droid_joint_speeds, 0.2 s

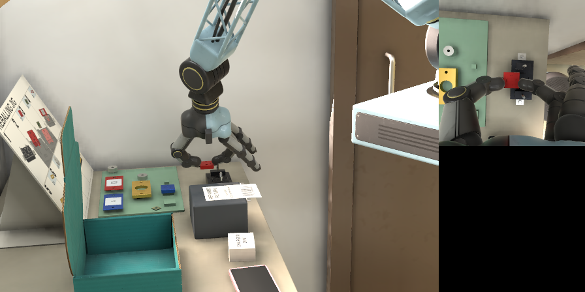R joints -83 52 -50 121 37 21 137, 549 296 62, 32 -26 -91, -58 -82 3, 24, tips 0 -26 158, 30 113 166, 0 22 160, -30 113 166. Torso joints 586. Camera -705 1350 642, 72 -62 -31, -66 -75 -3

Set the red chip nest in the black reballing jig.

[0.08, -0.04, 0.16, 0.23, 0.11, -0.27, -0.09, 0.94, 0.000, 0.000, 0.000, 0.000, 0.000, 0.000, 0.000, 0.000, 0.000, 0.000, 0.000, 0.000, 0.000]
